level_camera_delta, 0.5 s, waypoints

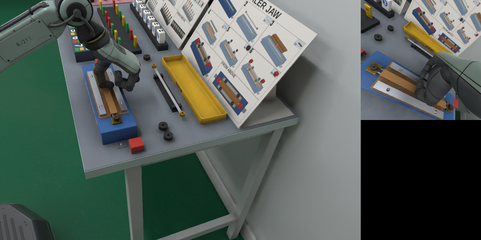R -144 514 667, -19 98 -6, 93 20 31, 2, tips 23 39 128, 25 69 131, 8 52 80, -13 49 72. Base. Camera 1361, 5 68 73, 100 -7 0

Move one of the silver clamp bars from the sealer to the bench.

R500489500500500500498t501509497i501491496m500501496r500501497 B500500500
